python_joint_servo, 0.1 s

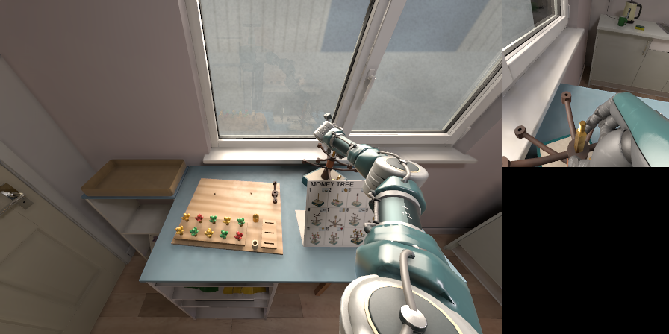R joints 69 67 -74 48 39 -75 129, 512 -757 1129, 37 -32 -87, -63 -78 2, 20, tips 16 21 124, 15 69 125, 7 45 63, -10 43 56, -22 42 50. Torso joints 884. Base. Head -30 40. Camera 128 -50 1615, 66 -38 -65, -50 -87 0
arm.servo_j([1.208, 1.175, -1.291, 0.842, 0.674, -1.305, 2.253])
arm.gripper.move(0.020)
arm.move_thumb(0.016, 0.021, 0.124)
arm.move_index(0.015, 0.069, 0.125)
arm.move_middle(0.007, 0.045, 0.063)
arm.move_ring(-0.010, 0.043, 0.056)
arm.move_little(-0.022, 0.042, 0.050)
torso.move(0.884)
base.move(0.000, 0.000, 0.000)
head.move(-0.524, 0.697)

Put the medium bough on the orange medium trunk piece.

arm.servo_j([1.258, 1.268, -1.350, 1.029, 0.703, -1.346, 2.264])
arm.gripper.move(0.027)
arm.move_thumb(0.015, 0.015, 0.124)
arm.move_index(0.015, 0.076, 0.125)
arm.move_middle(0.007, 0.044, 0.067)
arm.move_ring(-0.010, 0.041, 0.060)
arm.move_little(-0.022, 0.041, 0.052)
